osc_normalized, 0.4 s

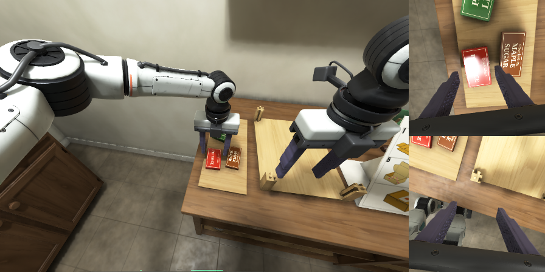R 324 -219 212, 0 0 -100, 0 -100 0, 76. L 484 -36 74, 0 0 -100, -12 -99 0, 68. Base. Head 0 49. Camera 148 0 536, 66 0 -75, 0 -100 0

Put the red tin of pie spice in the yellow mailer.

[0.000, 0.000, 0.000, 0.000, 0.000, 0.000, -0.19, 0.006, 0.002, -0.247, 0.000, 0.000, 0.000, -0.06, 0.000, 0.000, 0.000, 0.000, 0.000]
